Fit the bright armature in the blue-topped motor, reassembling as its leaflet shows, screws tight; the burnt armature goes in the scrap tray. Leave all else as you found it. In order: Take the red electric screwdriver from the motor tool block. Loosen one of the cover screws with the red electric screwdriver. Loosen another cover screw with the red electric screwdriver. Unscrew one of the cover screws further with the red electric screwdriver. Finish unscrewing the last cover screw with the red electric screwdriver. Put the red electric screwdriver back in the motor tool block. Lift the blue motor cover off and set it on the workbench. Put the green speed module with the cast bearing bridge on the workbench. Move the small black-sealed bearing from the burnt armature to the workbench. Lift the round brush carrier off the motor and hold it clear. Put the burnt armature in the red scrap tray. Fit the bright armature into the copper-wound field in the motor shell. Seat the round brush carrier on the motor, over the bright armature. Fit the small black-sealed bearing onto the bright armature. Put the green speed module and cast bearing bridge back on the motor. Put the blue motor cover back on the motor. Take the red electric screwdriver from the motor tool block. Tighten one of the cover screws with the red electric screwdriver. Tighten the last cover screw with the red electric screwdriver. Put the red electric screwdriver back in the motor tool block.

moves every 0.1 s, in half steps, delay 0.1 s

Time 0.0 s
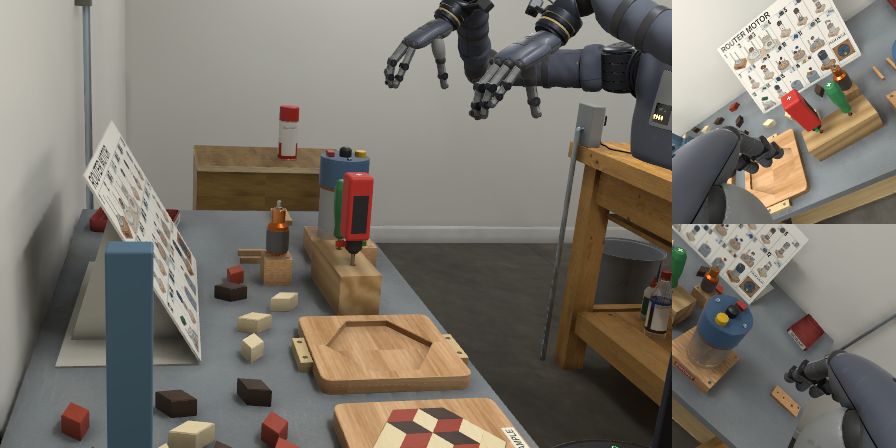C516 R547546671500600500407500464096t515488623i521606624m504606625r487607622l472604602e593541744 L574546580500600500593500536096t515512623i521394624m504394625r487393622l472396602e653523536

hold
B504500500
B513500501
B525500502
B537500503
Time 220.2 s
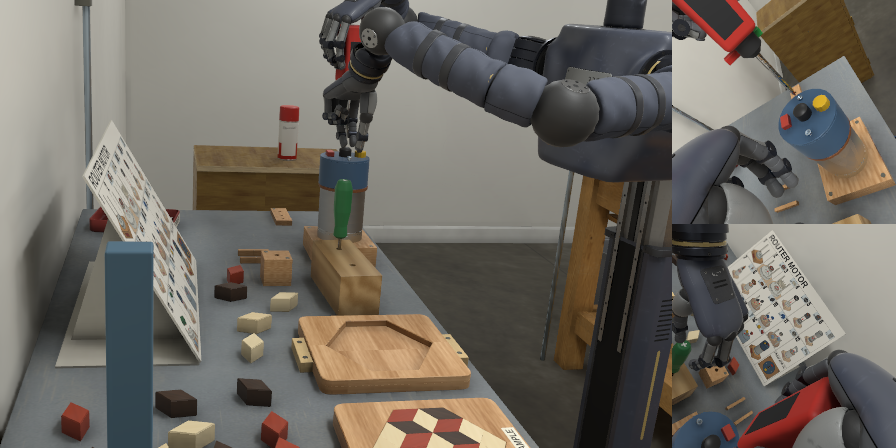C516 R509534630499600500423499436034t523522624i519572625m503570625r488567621l472567609e536519720 L512565593500600500541500409030t515475625i524431626m506431626r490460566l479461560e584539531

R509498452502530502500
R509500456502530502500
R509502462500526502500
R507510476500516502500
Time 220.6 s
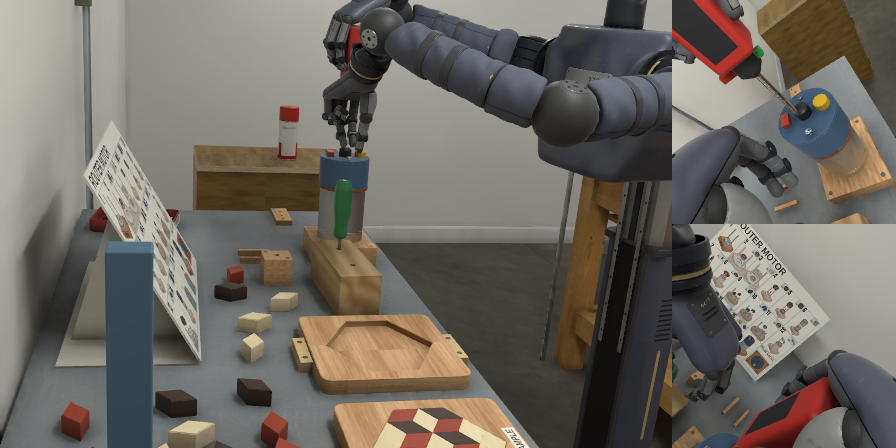C516 R511534620498600501411499455034t523522624i519572625m503570625r488567621l472567609e532514708 L512565593500600500541500409030t515475625i524431626m506431626r490460566l479461560e584539531

R504516490500508502500
R502512498t500540484i501476493r500495499
R500504500
hold
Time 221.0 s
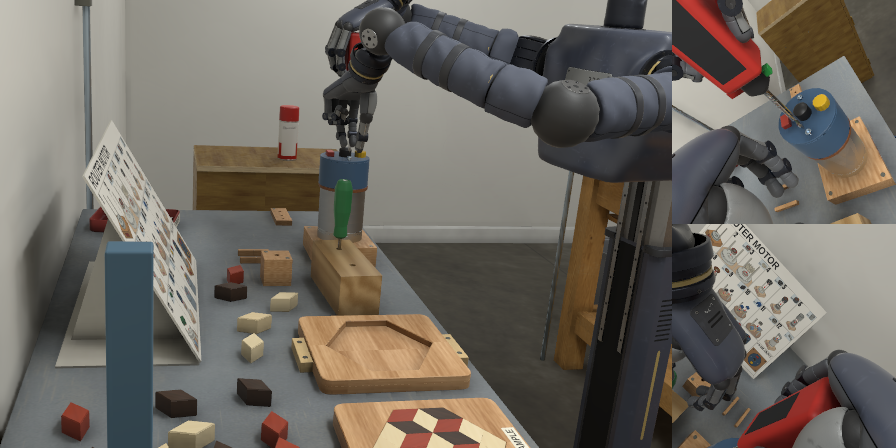C516 R511537617497600501408498460034t523522624i520572626m503570625r488567621l472567609e530514704 L512565593500600500541500409030t515475625i524431626m506431626r490460566l479461560e584539531

hold
hold
hold
R502496502
R502494502r500494498
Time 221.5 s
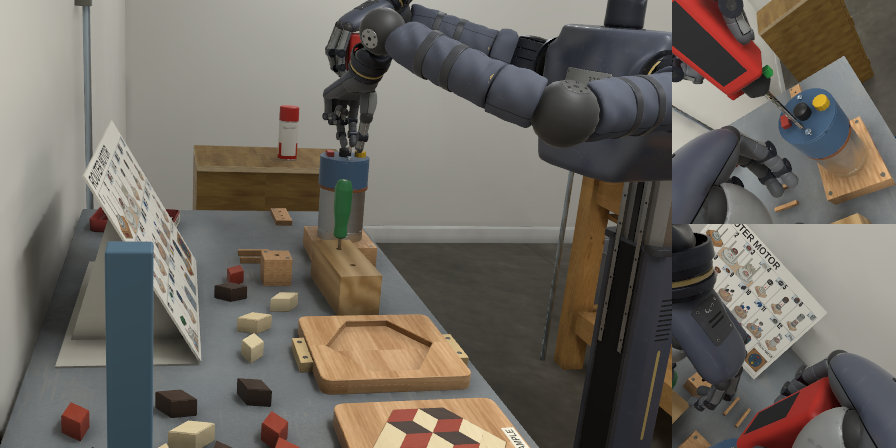C516 R511537617497600501408498460034t524521624i520572626m504569625r487566621l472567609e530514704 L512565593500600500541500409030t515475625i524431626m506431626r490460566l479461560e584539531

hold
hold
hold
R500502500
R500506500
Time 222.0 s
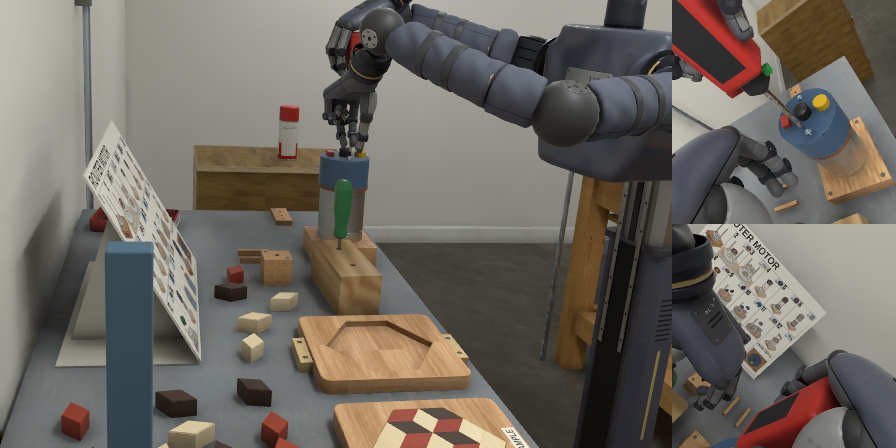C516 R511537617497600501408498460034t524521624i520572626m504569625r487566621l472567609e530514704 L512565593500600500541500409030t515475625i524431626m506431626r490460566l479461560e584539531

R502510500
R502510500
R500510500
R500506500500502500500
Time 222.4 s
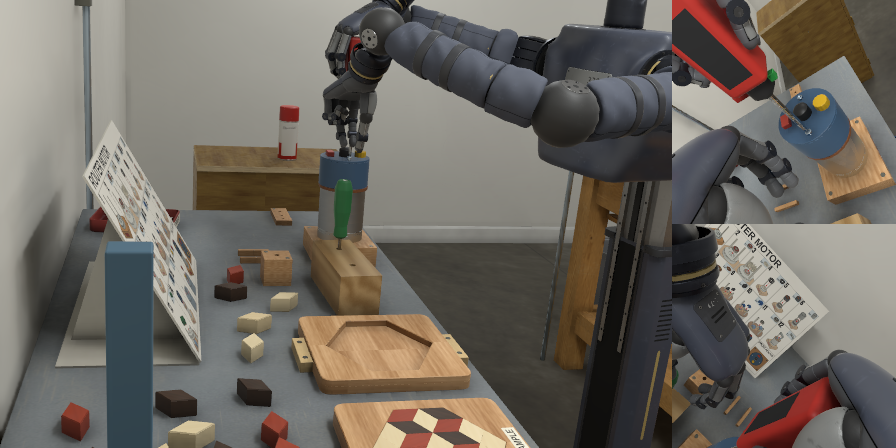C516 R511539617498600501408498460034t524521624i520572626m504569625r487566621l472567609e530515704 L512565593500600500541500409030t515475625i524431626m506431626r490460566l479461560e584539531

R502506500
R500508500
R500510500
R500512500
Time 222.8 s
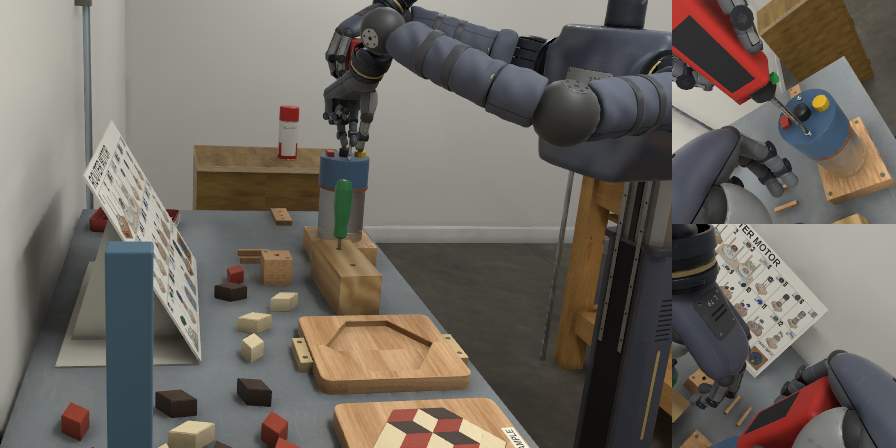C516 R511540617497600501408498461034t524521624i520572626m504569625r487566621l472567609e530516704 L512565593500600500541500409030t515475625i524431626m506431626r490460566l479461560e584539531

hold
R498514500502502498500
hold
hold
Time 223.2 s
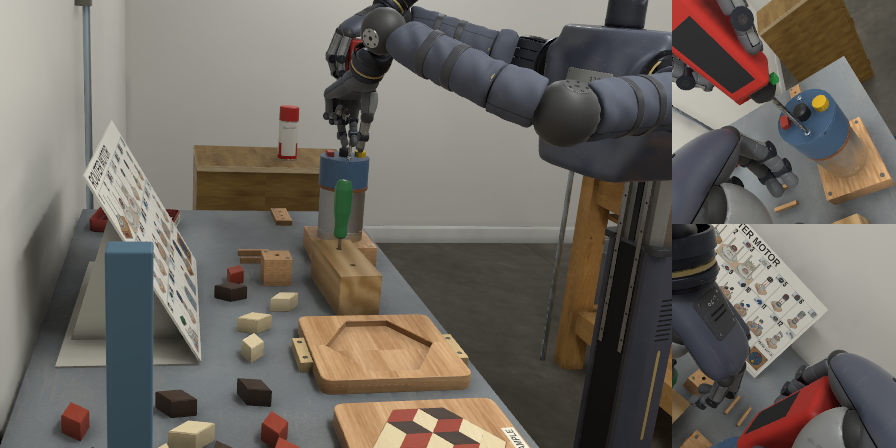C516 R511540617497600501408498461034t524521624i520572626m504569625r487565621l472567609e530516704 L512565593500600500541500409030t515475625i524431626m506431626r490460566l479461560e584539531

hold
R500512502
hold
hold
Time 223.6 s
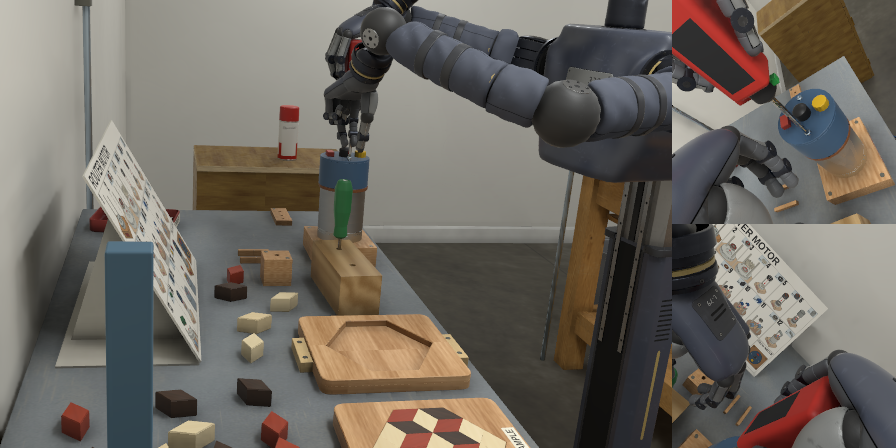C516 R511540617497600501408498462034t524521624i520572626m504569625r487565621l472567609e530516704 L512565593500600500541500409030t515475625i524431626m506431626r490460566l479461560e584539531

R498514500500502498500
hold
hold
R500512502
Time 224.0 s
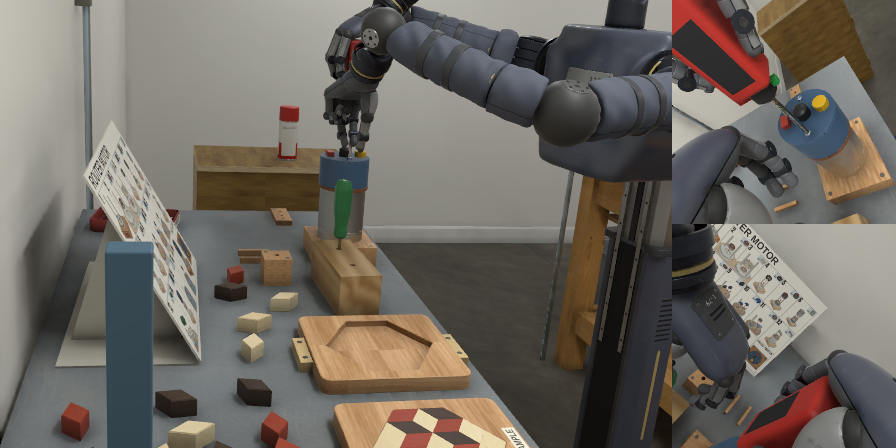C516 R511540617497600501407498462034t524521624i520572626m504569625r487565621l472567609e530516704 L512565593500600500541500409030t515475625i524431626m506431626r490460566l479461560e584539531

hold
hold
R500512500
R500512500502502498500
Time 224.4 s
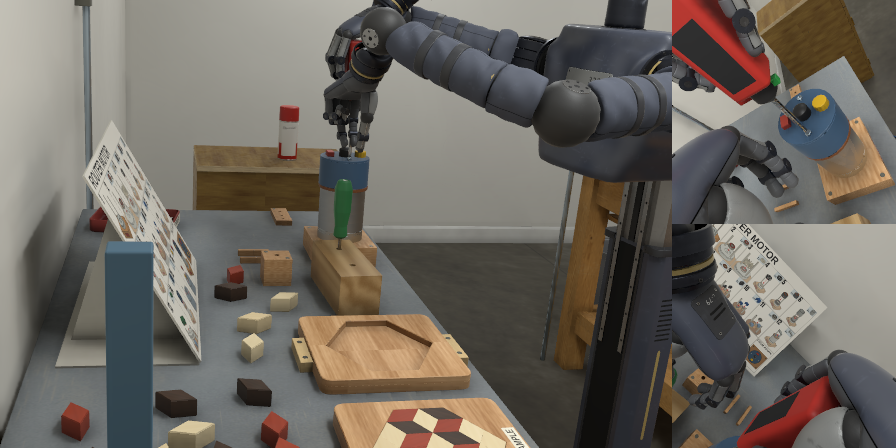C516 R511540617497600501407498462034t524521624i520572626m504569625r487565621l472567609e530516704 L512565593500600500541500409030t515475625i524431626m506431626r490460566l479461560e584539531

hold
R498512500
hold
R500514502
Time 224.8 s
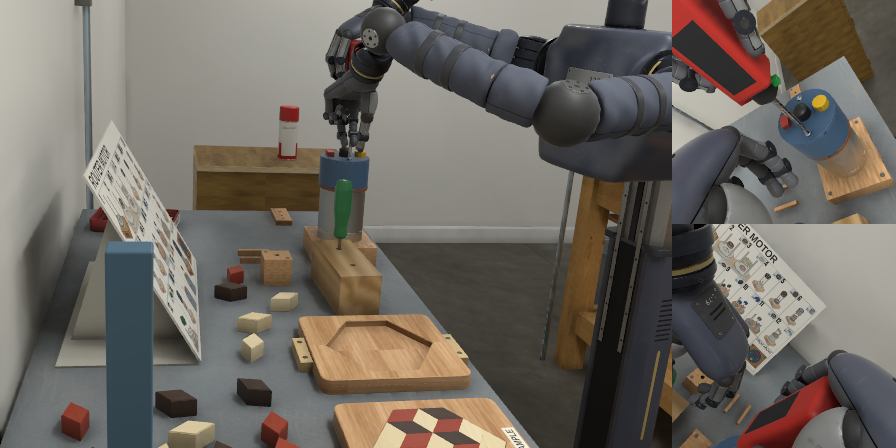C516 R511540617497600501407498463034t524521624i520572626m504569625r487565621l472567609e530516704 L512565593500600500541500409030t515475625i524431626m506431626r490460566l479461560e584539531

hold
hold
R498512500500502498500
hold
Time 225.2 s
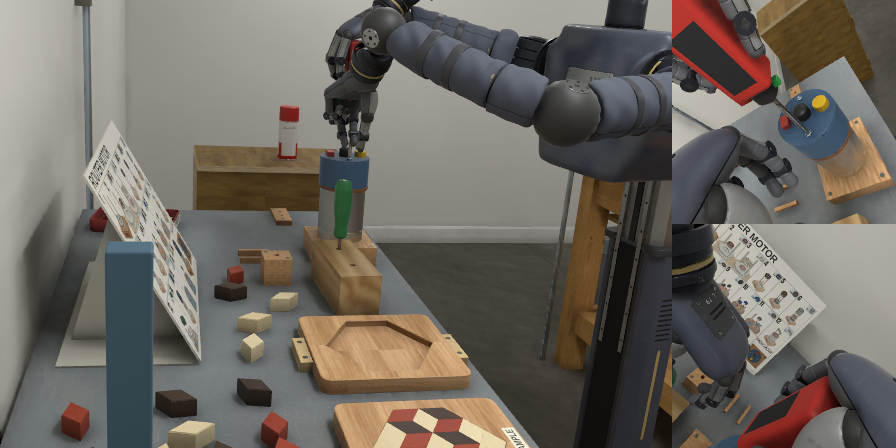C516 R511541617497600501407498463034t524522624i520572626m504569625r487565621l472567609e530516704 L512565593500600500541500409030t515475625i524431626m506431626r490460566l479461560e584539531

R500514500
hold
hold
hold
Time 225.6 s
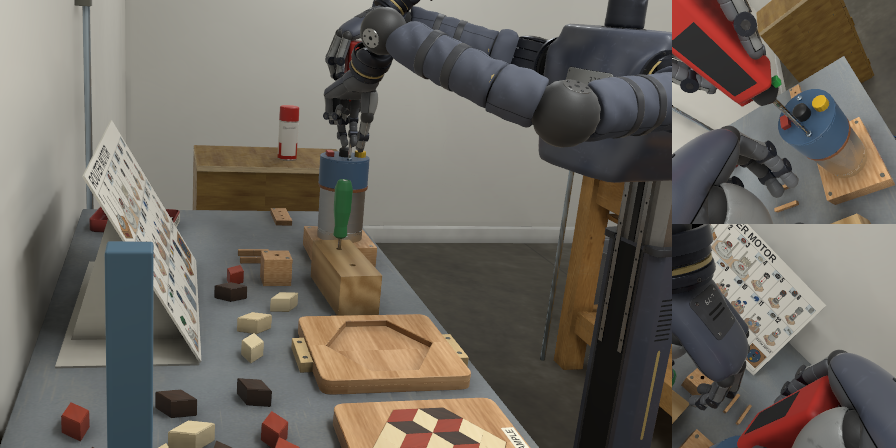C516 R511541617497600500407498464034t524521624i520572626m504569625r487565621l472567609e530516704 L512565593500600500541500409030t515475625i524431626m506431626r490460566l479461560e584539531

R498514502502502498500t498540484r502494498
hold
hold
hold
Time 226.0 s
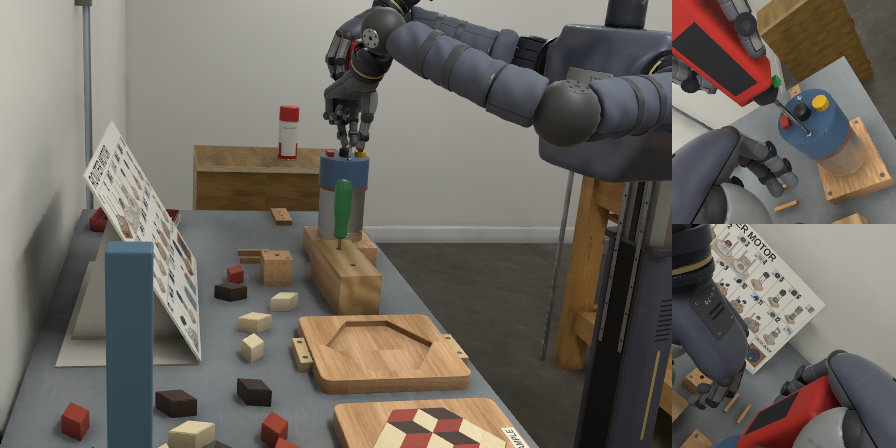C516 R511541617497600501407498464034t523521624i521572626m504569625r488566621l472567609e530516703 L512565593500600500541500409030t515475625i524431626m506431626r490460566l479461560e584539531

Rr501494498
R498514504
R498498502500500500500t507541484i498478494m500486495
Rt511542484i498479494r501491497
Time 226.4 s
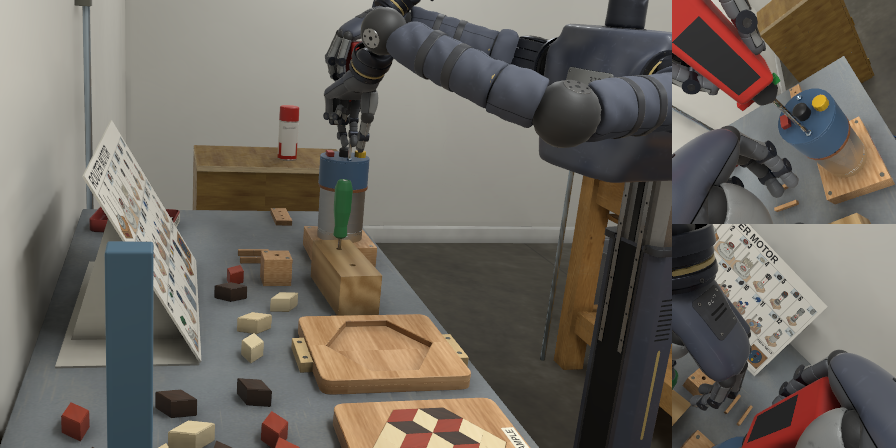C516 R512541616497600501407498463036t515520624i522570625m505572626r488571622l472567609e530516703 L512565593500600500541500409030t515475625i524431626m506431626r490460566l479461560e584539531

Rt514542483i498480494m499484494
Rt516543482r500490497
hold
R498500504502502500500t518543482r500491497
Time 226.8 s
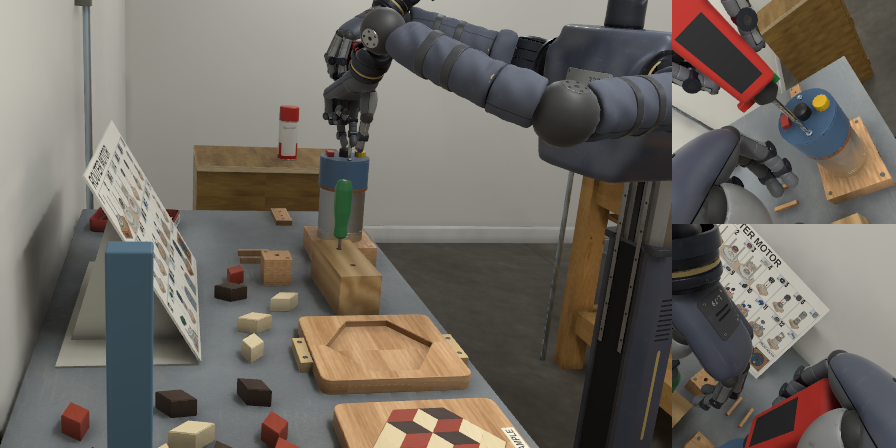C516 R512541616497600500408497461036t513520624i521570626m504572626r488573622l472567609e530516704 L512565593500600500541500409030t515475625i524431626m506431626r490460566l479461560e584539531

R498498504502490500500
R500498504500478500500
R500498504500472500500
R502496502500470500500
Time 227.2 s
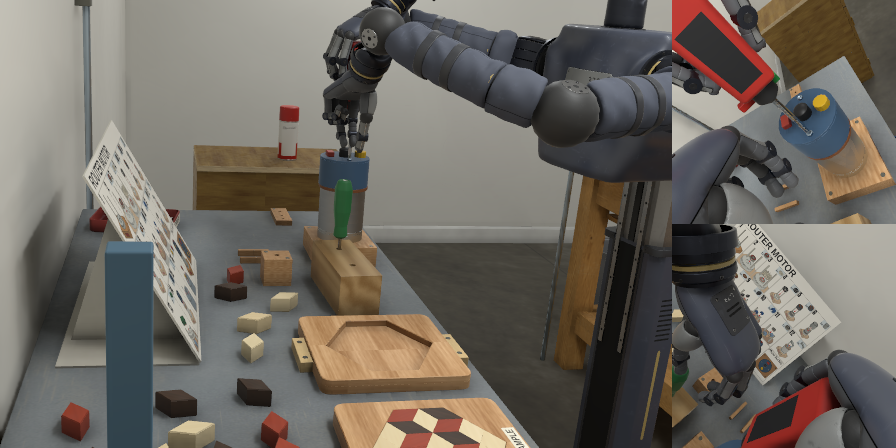C516 R511541617497600500415498448036t518520624i521571626m504571626r488570621l472567609e530518706 L512565593500600500540500409030t515475625i524431626m506431626r490460566l479461560e584539531

R504496500500470500500
R504494500500476500500t509541482i499477493m500487495
R504492500
R504486500498504500500
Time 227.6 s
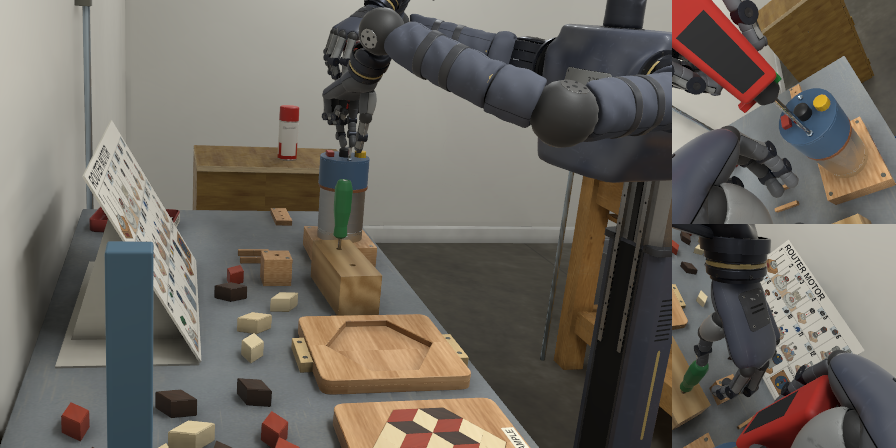C516 R511541617498600500427498432034t526522624i520572626m503569625r488566620l472567609e531520710 L512565593500600500540500409030t515475625i524431626m506431626r490460566l479461560e584539531

R504480500498510500500
R504476498500510502500t504540484r500497500
Rt495540484i500476492m502489496r500499501
hold
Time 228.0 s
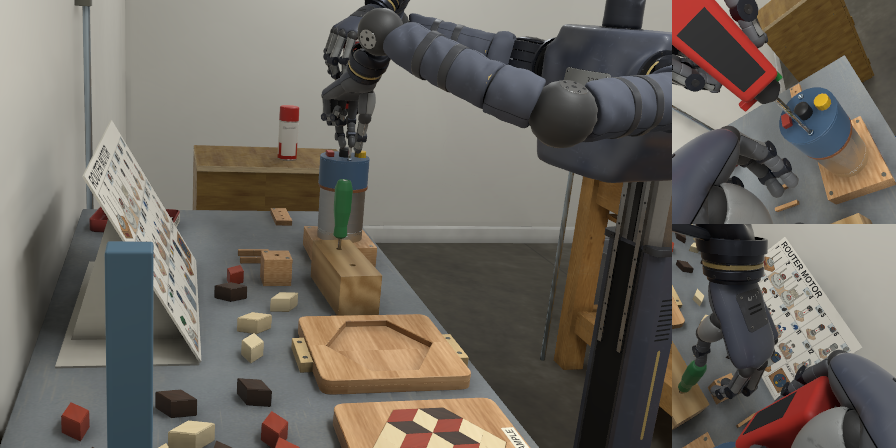C516 R511540617498600500425499434034t525521624i520572626m503569625r488566620l472567609e531520710 L511566593500600500541500409030t515475625i524431626m506431626r490460566l479461560e584539531

R504478500r500497500
hold
hold
Rm501488496r501495499
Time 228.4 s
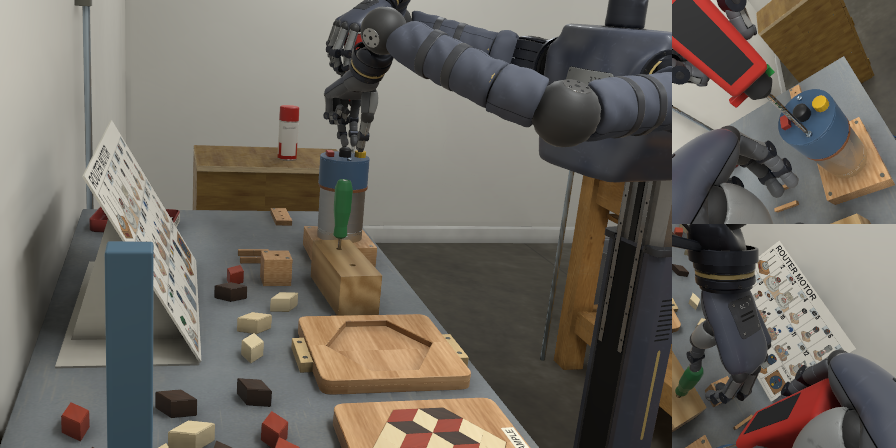C516 R512537617497600499424497435034t523522624i520572626m504570625r487567621l472567609e531519709 L512565593500600500541500409030t515475625i524431626m506431626r490460566l479461560e584539531

R498504500
R500504500
R502502500
hold
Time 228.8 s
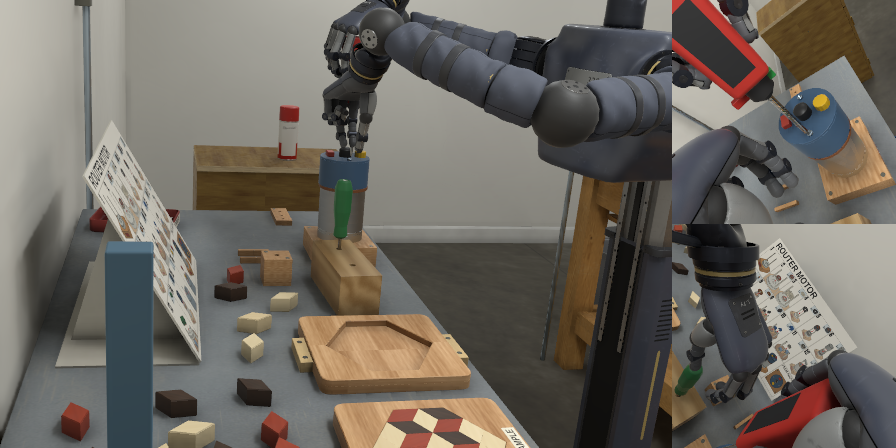C516 R511538617497600500424498435034t523522624i520572626m504570625r487567621l472567609e531519709 L512565593500600500541500409030t515475625i524431626m506431626r490460566l479461560e584539531

R500500500
hold
R500498500500498500500
R502484500 L510498488500498500500
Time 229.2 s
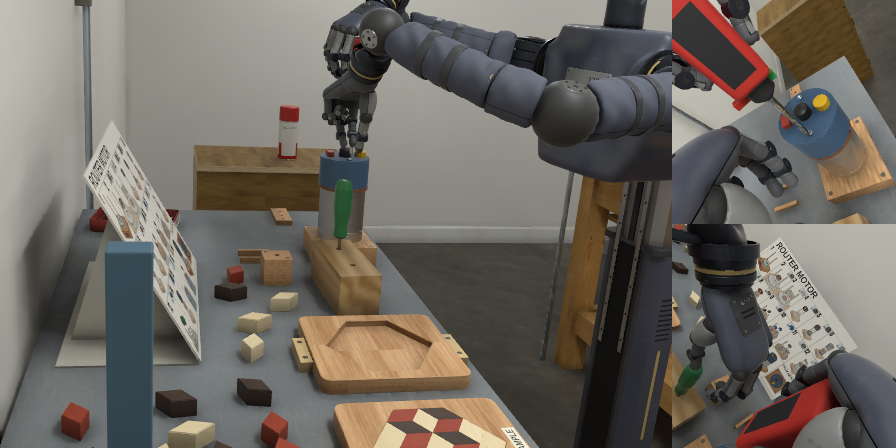C516 R511539617497600500424498435034t523522624i520572626m504570625r487567621l472567609e531519709 L512565593500600500541500409030t515475625i524431626m506431626r490460566l479461560e584539531

R502468498500500500500 L523494470500496500500
R504468480500504500500e497476476 L537492447500494500500
R507480456500506500500e491476458 L548488429500490500500
R508496430502508500500e485478432 L556488417500490500500
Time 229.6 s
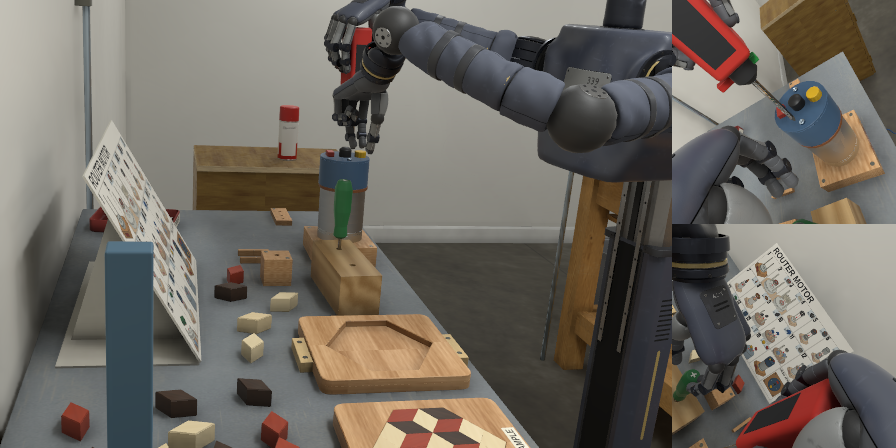C516 R511534614497600500424498436034t523522624i520572626m504570625r487567621l472567609e531517707 L517564585500600500544500410030t515475625i524431626m506431626r490460566l479461560e588539525

R506506410504512502500e484480410 L560488413500490500500
R506512398504514502500e488480398 L560488411500488498500
R508512394502514502500 L558486413502488498500
R508520396502514502500 L558486415500490500500
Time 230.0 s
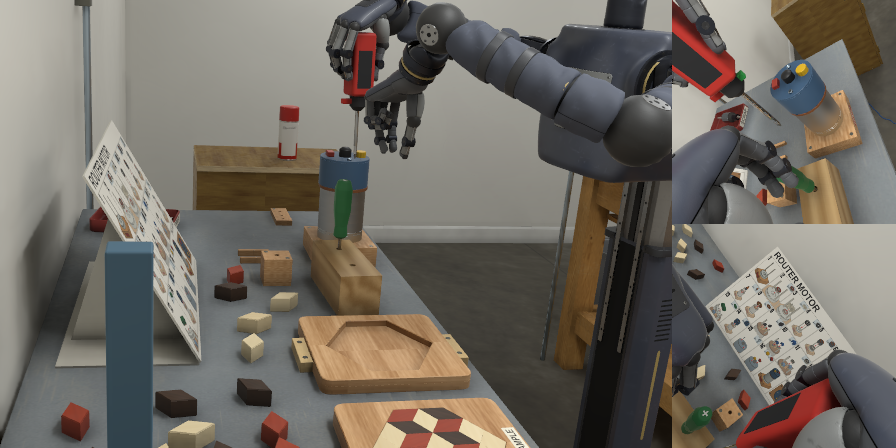C516 R512536594497600502418499443034t523522624i520572626m504570625r487567621l472567609e528512688 L530561566500600500552500415030t515475625i524431626m506431626r490460566l479461560e603540511

R508530400502514502500 L560486415500490500500
R508550412500512502500 L560488413500488498500e579490462
R508570424500510502500 L560488413500488498500
R505582438500510502500 L558486415500490500500
